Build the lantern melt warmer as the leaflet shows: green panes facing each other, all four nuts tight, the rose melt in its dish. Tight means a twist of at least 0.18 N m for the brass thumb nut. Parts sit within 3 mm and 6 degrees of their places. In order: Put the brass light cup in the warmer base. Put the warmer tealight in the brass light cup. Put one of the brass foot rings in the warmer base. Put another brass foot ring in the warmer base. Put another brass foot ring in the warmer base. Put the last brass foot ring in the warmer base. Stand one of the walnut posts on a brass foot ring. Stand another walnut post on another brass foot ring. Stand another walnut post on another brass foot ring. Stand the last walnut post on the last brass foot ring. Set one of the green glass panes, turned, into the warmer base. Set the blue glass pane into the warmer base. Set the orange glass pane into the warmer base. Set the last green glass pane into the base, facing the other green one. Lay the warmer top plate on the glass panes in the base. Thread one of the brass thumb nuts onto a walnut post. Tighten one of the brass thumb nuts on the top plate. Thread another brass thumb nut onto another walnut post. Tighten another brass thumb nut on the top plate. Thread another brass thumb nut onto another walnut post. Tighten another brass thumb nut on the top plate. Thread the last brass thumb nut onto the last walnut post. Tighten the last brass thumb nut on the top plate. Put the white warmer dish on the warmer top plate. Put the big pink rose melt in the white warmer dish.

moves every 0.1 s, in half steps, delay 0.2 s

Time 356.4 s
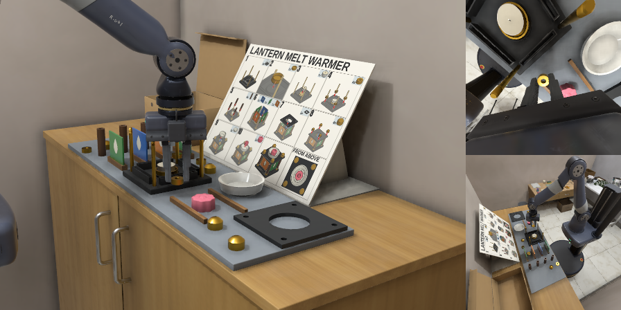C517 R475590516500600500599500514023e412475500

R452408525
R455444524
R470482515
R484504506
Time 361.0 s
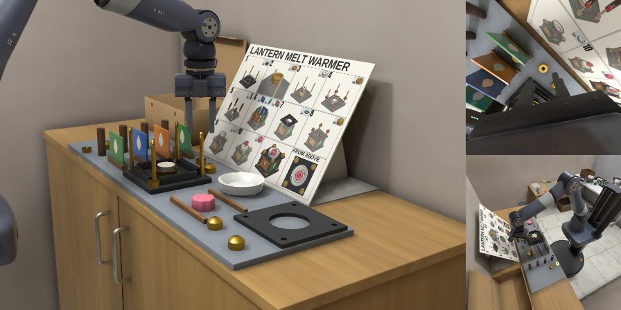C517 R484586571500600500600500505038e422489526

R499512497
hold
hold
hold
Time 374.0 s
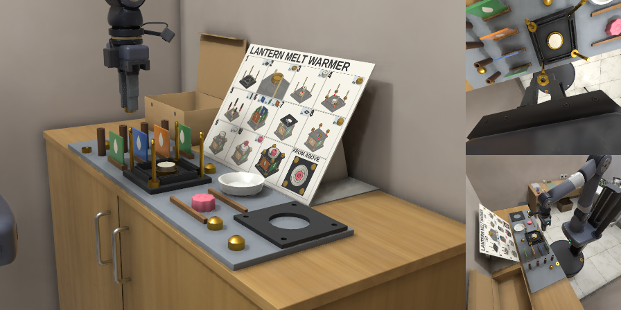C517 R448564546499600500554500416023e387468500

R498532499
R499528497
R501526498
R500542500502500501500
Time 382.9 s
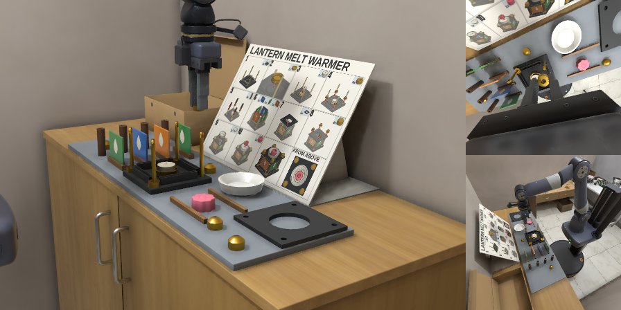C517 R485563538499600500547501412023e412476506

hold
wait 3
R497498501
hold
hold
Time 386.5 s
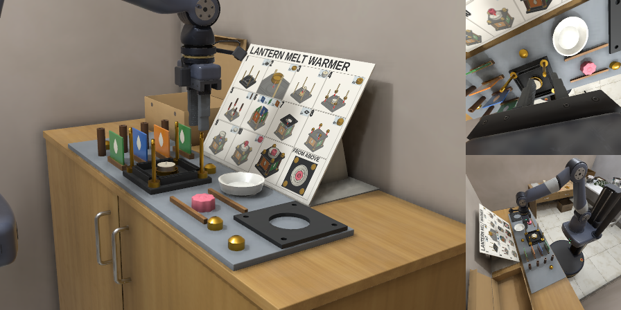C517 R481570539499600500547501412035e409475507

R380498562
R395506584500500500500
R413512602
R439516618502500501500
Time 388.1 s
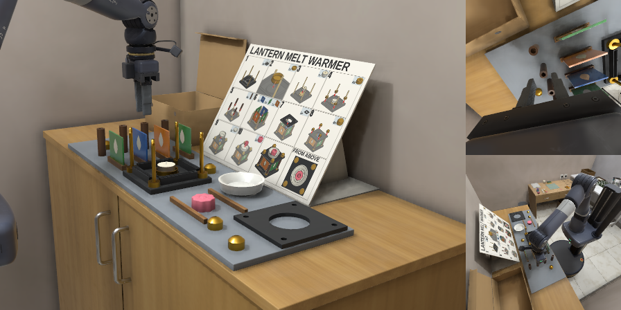C517 R447579600500600500547500412035e404485536

hold
R502498496
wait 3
R499520497
R497540497
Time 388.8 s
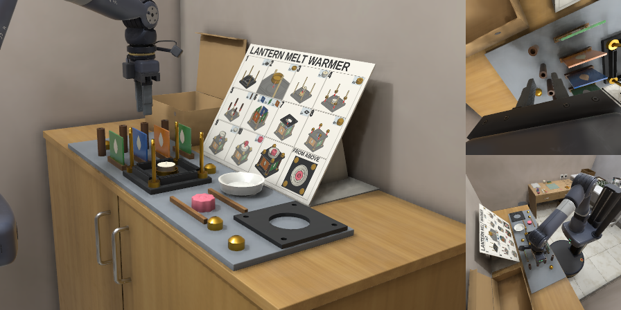C517 R447579600500600500547500412035e404484536

R497546497
R499540497
R501528498
R501518498
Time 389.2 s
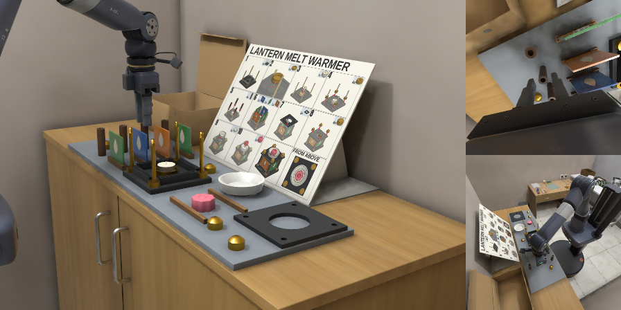C517 R447588600500600500547500412035e406487538

hold
R499500497
R499498497500500500477
hold
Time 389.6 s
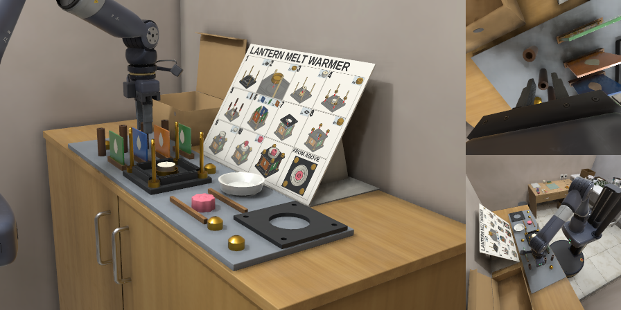C517 R447591600500600500547500412035e406488539

hold
hold
hold
hold
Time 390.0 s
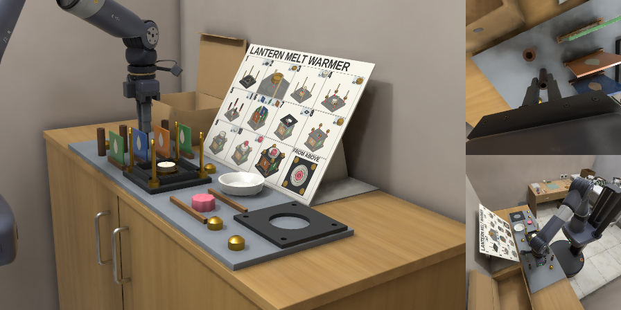C517 R447591600500600500547500412018e406488539

R499478497500500500492
R500454494
R508426482
R519408465
R532404444
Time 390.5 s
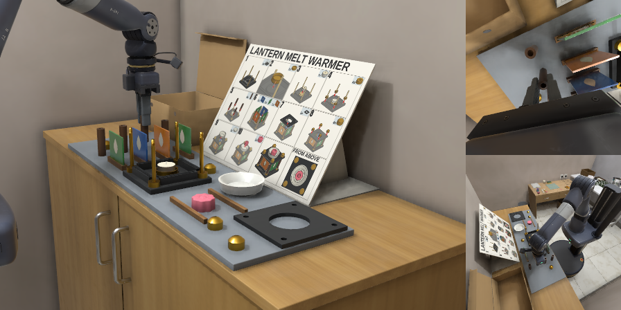C517 R448582599500600500547500412018e405485536

R544412425
R552424413499500502500
R555434406
R556444402
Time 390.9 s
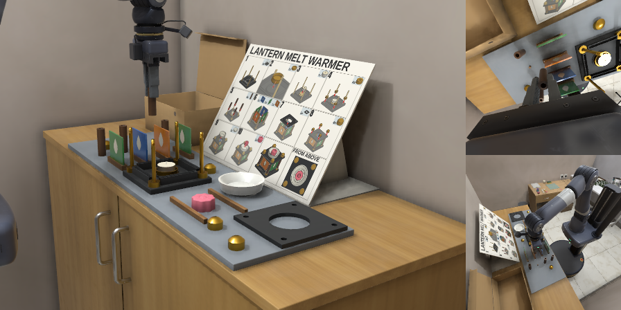C517 R457563584499600500547501412018e403478523

R555456406
R545474424
R535490443
R518504467
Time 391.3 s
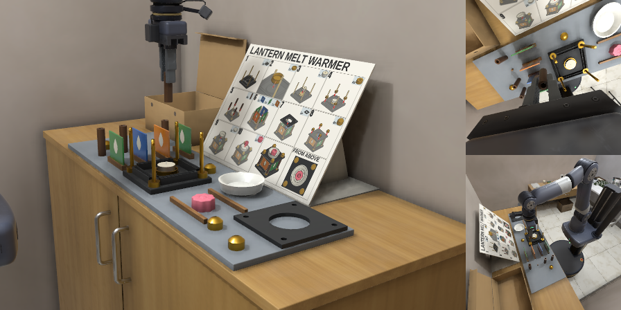C517 R468553565499600501547501412018e403475514

R510510482
hold
hold
hold
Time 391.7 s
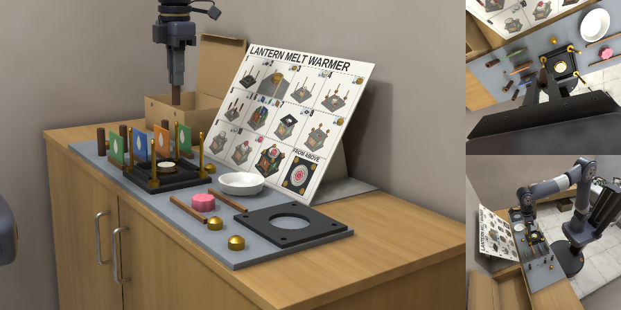C517 R471554561499600500547501412018e404475512

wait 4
R498520499
R498538499501500498500
R498540499
R498534499501500498500
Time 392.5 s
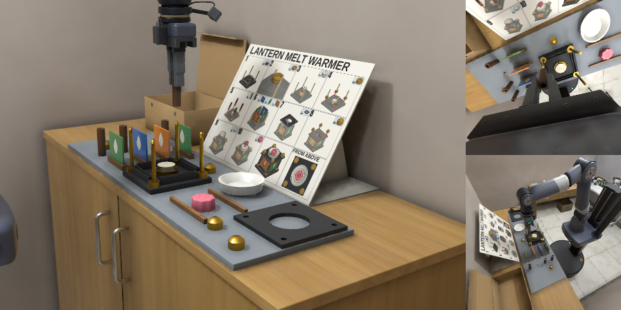C517 R471557561499600500547500412018e405475513

R499530497
R499528497
R499542497
R500560500
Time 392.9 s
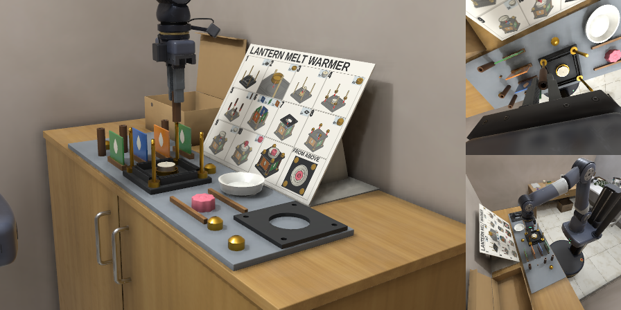C517 R471565561500600500547500412018e406476514

R500568500
R501564498
R499550497
R499534497
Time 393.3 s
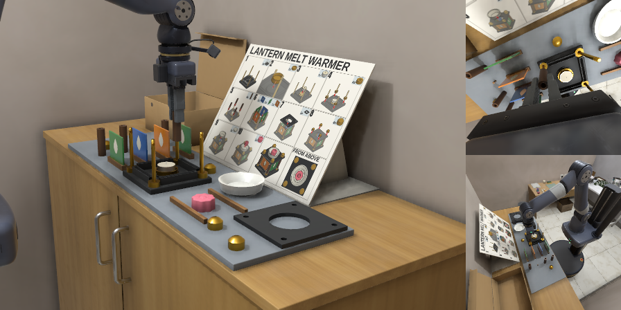C517 R471578561500600500547500412018e411479517

R498518499
R498510499500500500514
R501504498500500500513
hold
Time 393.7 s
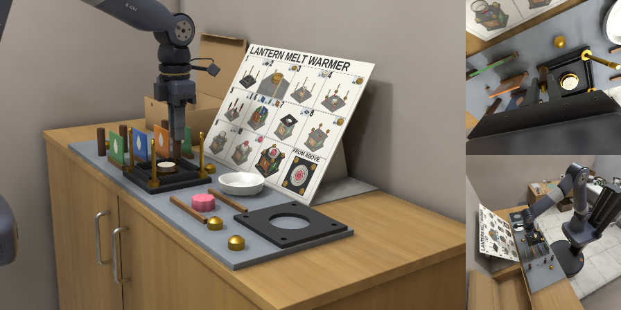C517 R471585561500600500547500412018e412480518

hold
hold
hold
R498480499
R496458500
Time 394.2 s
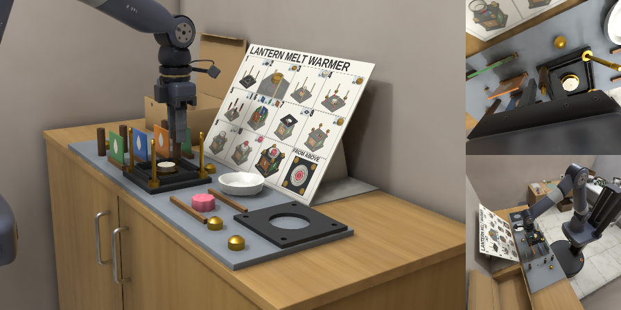C517 R471585561500600500547500412031e413480519

R489436506
R475428518500500500504
R450440542
R425462564
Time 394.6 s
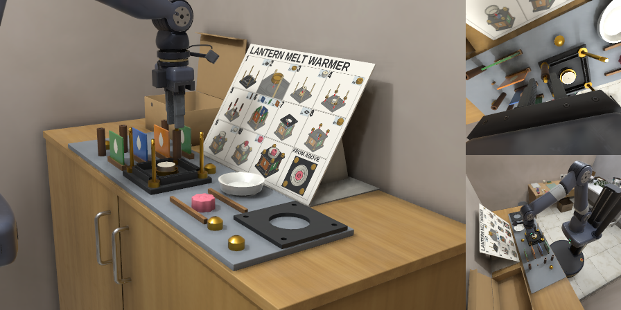C517 R470575562500600500547500412032e409478517

R411488577
R406506580
R411522577
R418532572
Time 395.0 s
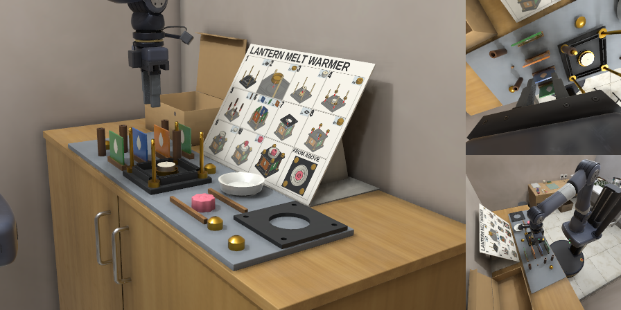C517 R451569579501600500547499412035e400475520

R436534553
R457532536
R477524519
R491518507
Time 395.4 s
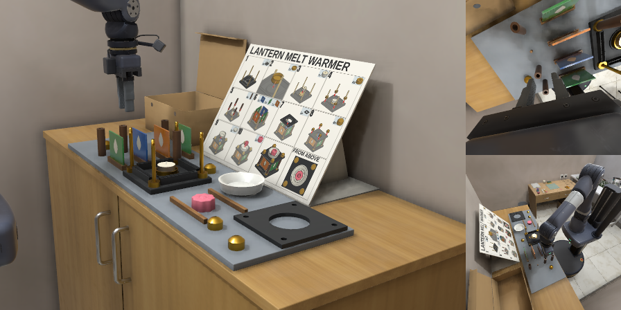C517 R437576591501600499547499412035e397478527

R498510499
hold
hold
hold
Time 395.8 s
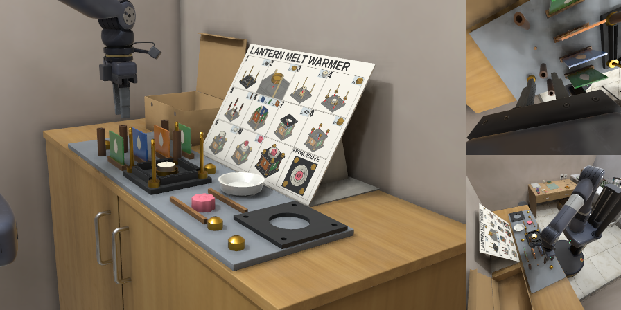C517 R435579593500600500547500412035e397478529

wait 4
R499518497
R499540497
R499546497
R501540498502500501500
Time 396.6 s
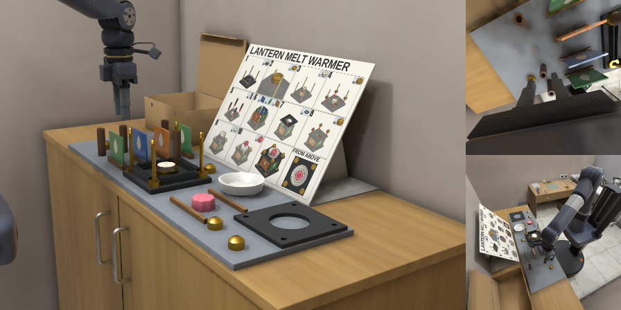C517 R435582593500600500547500412035e398479531

R499528497
R499516497
R501506498500500500500
hold
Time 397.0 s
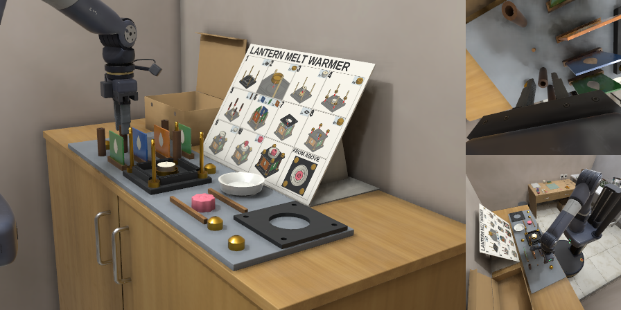C517 R435590593500600500547500412035e399481533

hold
R499498497500500500477
hold
hold
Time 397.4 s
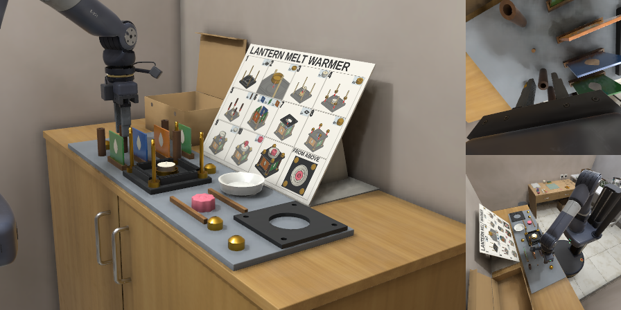C517 R435591592500600500547500412035e400481533

hold
hold
hold
R501498498500500500492
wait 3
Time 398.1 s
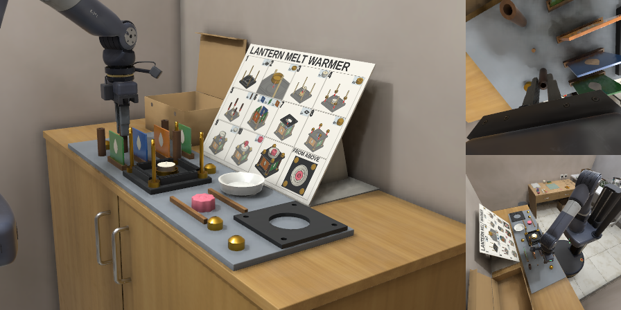C517 R435591593500600500547500412018e400482533

R499478497
R500454494
R505426478
R511408459
R517404433
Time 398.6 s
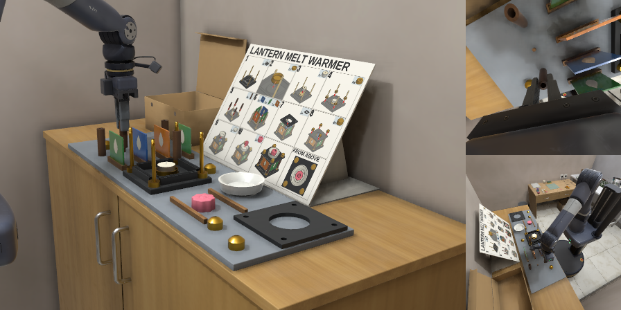C517 R436584592500600500547500412018e397478529

R522414412
R526424396499500502500
R530434389
R532446388
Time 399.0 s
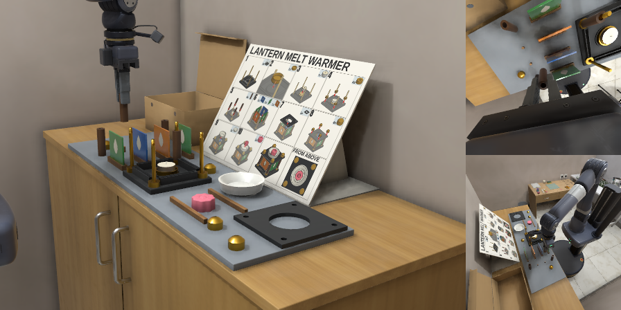C517 R439566580500600501547501412018e393472516

R531458390
R525476409
R517490433
R510504461
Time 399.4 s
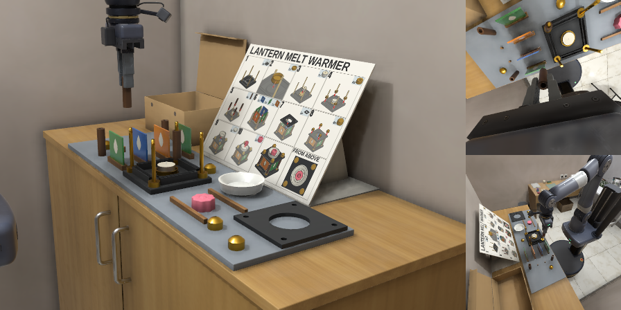C517 R446554554499600501547501412018e385467499

R507510479
R504508491
hold
hold
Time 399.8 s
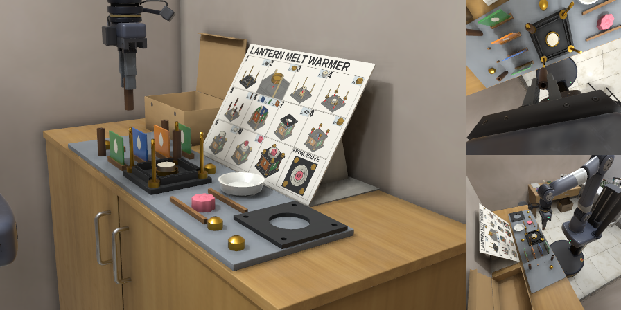C517 R448554546499600500547501412018e384467498

hold
hold
R500500500
hold
R500500500
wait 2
R498518499
R498536499501500498500
R500540500
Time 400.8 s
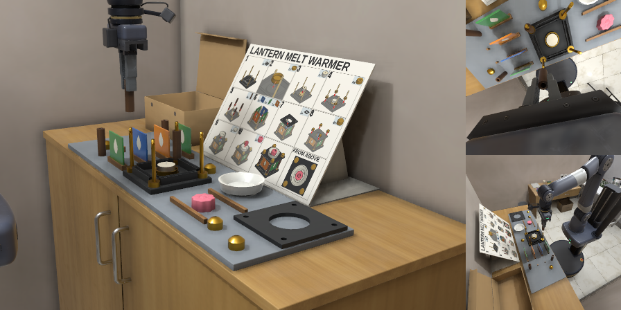C517 R448555546499600500547501412018e385467498

R501534498501500498500
R499530497
R499530497
R500544500
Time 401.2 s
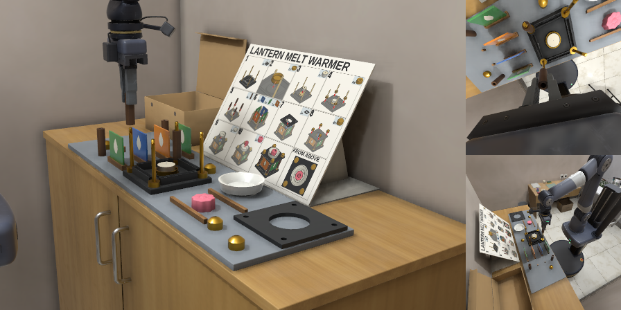C517 R448563546500600500547500412018e387468500

R502560501
R501568498
R501564498
R500548500
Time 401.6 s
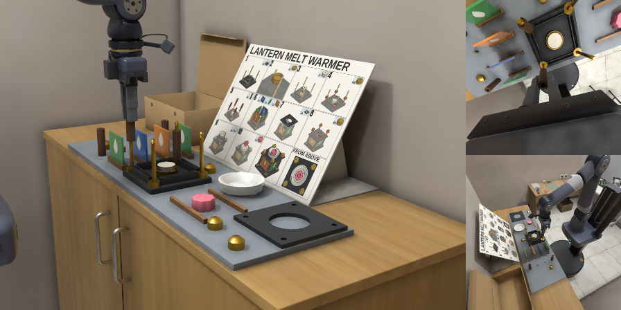C517 R448574546500600500547500412018e392469504

R498532499
R498518499
R501510498500500500515
R501504498500500500513
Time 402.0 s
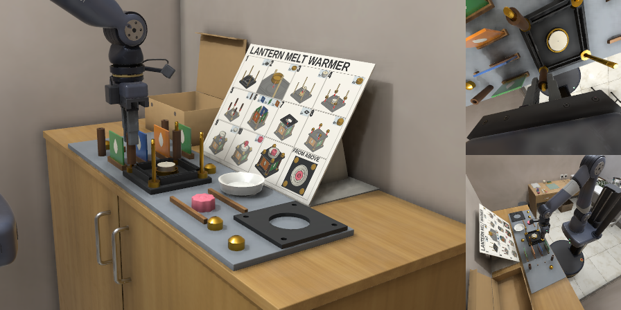C517 R448584546500600500547500412018e396471507

hold
hold
hold
hold
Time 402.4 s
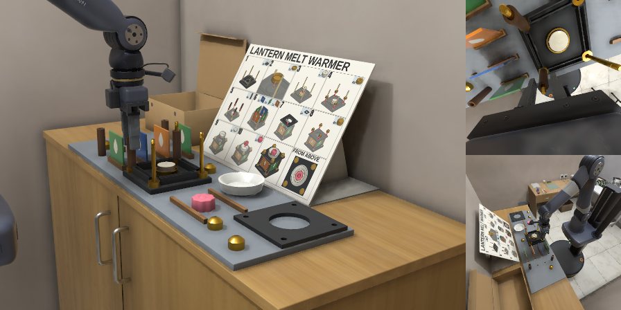C517 R448585546501600500547500412031e396471507

R498480499
R497460501
R494438508
R486430522500500500504
R466440551
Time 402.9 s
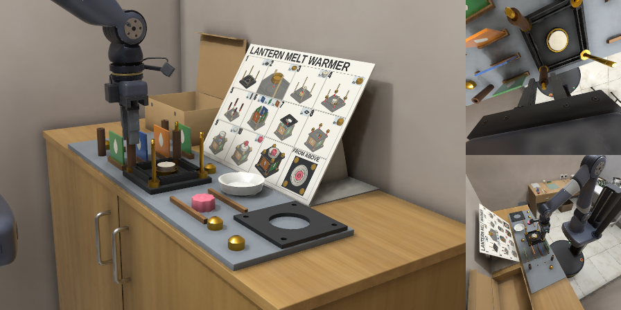C517 R448579547501600500547500412031e392469504

R447462580
R438488595
R436510601
R437526597501500503500
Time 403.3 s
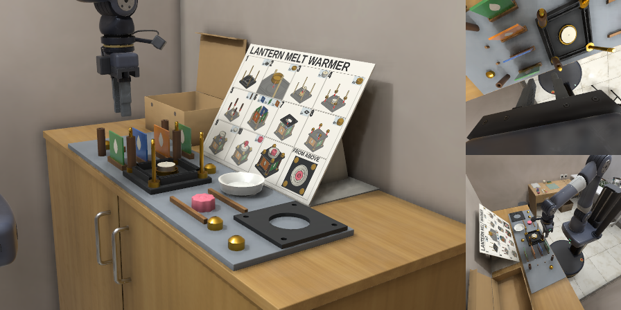C517 R440568560501600500547500412035e388469506

R442534591
R456536568
R472534545
R484526523
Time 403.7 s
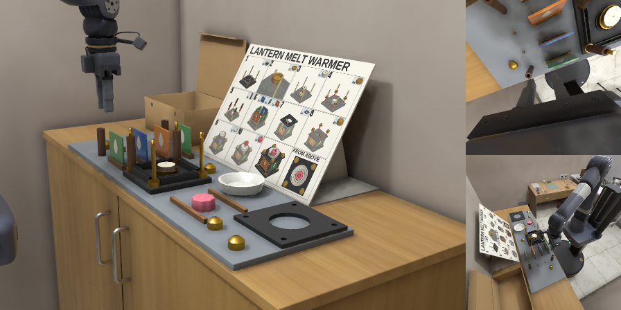C517 R427574580500600499547499412035e389472518

R493518510
R497510501
hold
hold
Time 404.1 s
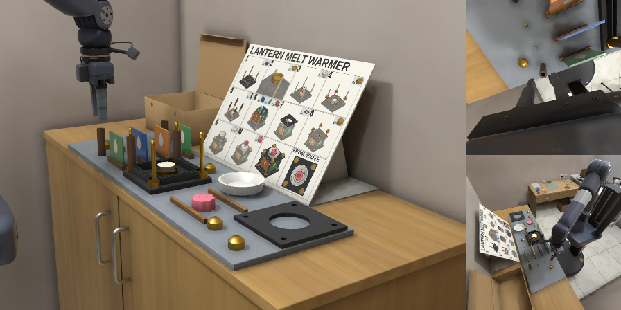C517 R424579585500600500547500412035e390474522

hold
hold
hold
R502498496
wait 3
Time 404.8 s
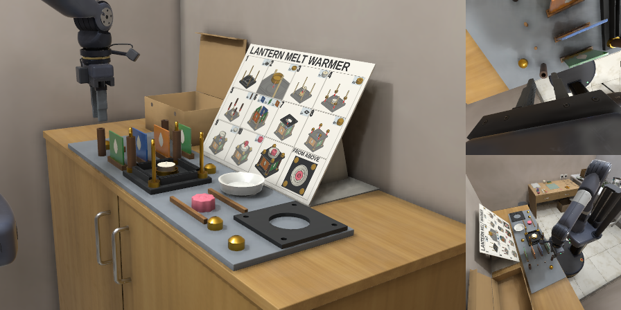C517 R424579585500600500547500412035e390474522

R499520497
R498540499
R500546500
R501540498
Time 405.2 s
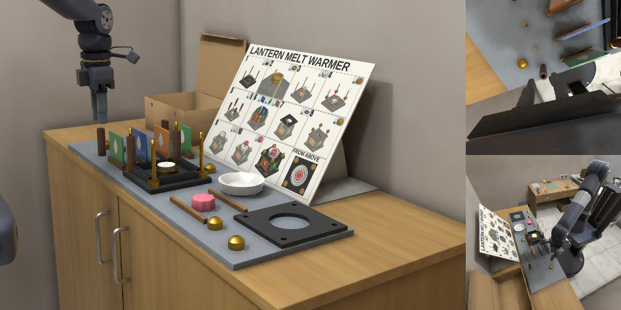C517 R424582585500600500547500412035e391474522

R501528498
R501516498
R499508497
hold
